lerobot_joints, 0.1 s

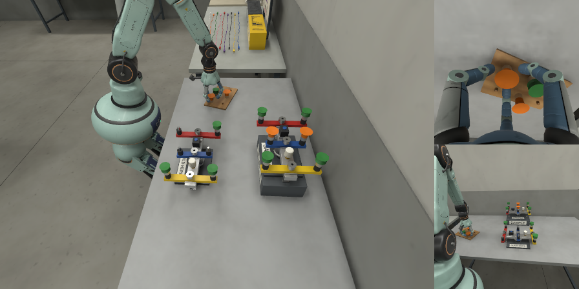R joints -17 17 129 -6 25 -44, 330 108 42, 0 0 -100, 40 92 0, 48, tips 0 -32 146, 28 16 146, -28 16 146. Torso joints 246. Base. Camera 454 -877 723, -7 68 -73, 100 7 -3
{"j1.pos": -17.0, "j2.pos": 16.8, "j3.pos": 129.1, "j4.pos": -6.2, "j5.pos": 25.4, "j6.pos": -44.1, "grip.pos": 34, "thumb_x.pos": 0.0, "thumb_y.pos": -31.9, "thumb_z.pos": 146.3, "index_x.pos": 27.9, "index_y.pos": 15.9, "index_z.pos": 146.1, "middle_x.pos": -28.2, "middle_y.pos": 16.1, "middle_z.pos": 146.5, "t1.pos": 245.9, "forward.pos": 0.0, "left.pos": 0.0, "turn_left.pos": 0.0}

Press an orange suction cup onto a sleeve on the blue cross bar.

{"j1.pos": -16.8, "j2.pos": 18.3, "j3.pos": 129.5, "j4.pos": -6.1, "j5.pos": 23.0, "j6.pos": -44.4, "grip.pos": 29, "thumb_x.pos": 0.0, "thumb_y.pos": -29.9, "thumb_z.pos": 146.2, "index_x.pos": 25.9, "index_y.pos": 14.9, "index_z.pos": 146.1, "middle_x.pos": -25.2, "middle_y.pos": 15.1, "middle_z.pos": 146.5, "t1.pos": 245.9, "forward.pos": 0.0, "left.pos": 0.0, "turn_left.pos": 0.0}
